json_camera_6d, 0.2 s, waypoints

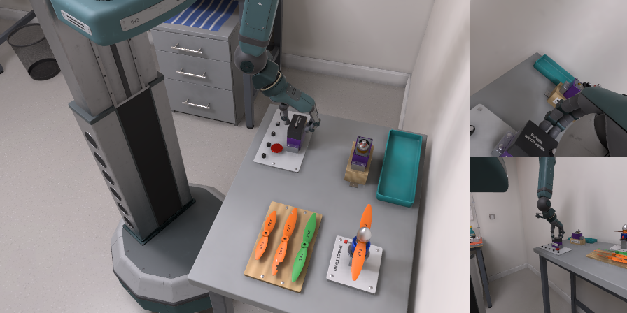R 163 -86 1097, 8 59 80, 93 25 -28, 41, tips 16 18 125, 24 74 125, 7 74 126. Base. Camera 844, -6 -66 -75
{"arm": {"position": [0.163, -0.086, 1.097], "rotation": [0.360, -0.770, 0.527, 0.929, 0.246, -0.276], "gripper": 0.041, "thumb": [0.016, 0.018, 0.125], "index": [0.024, 0.074, 0.125], "middle": [0.007, 0.074, 0.126]}, "base": [0.000, 0.000, 0.000]}

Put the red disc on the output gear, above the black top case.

{"arm": {"position": [0.159, -0.096, 1.083], "rotation": [0.360, -0.770, 0.527, 0.929, 0.246, -0.275], "gripper": 0.041, "thumb": [0.016, 0.019, 0.125], "index": [0.024, 0.074, 0.125], "middle": [0.007, 0.075, 0.126]}, "base": [0.000, 0.000, 0.000]}
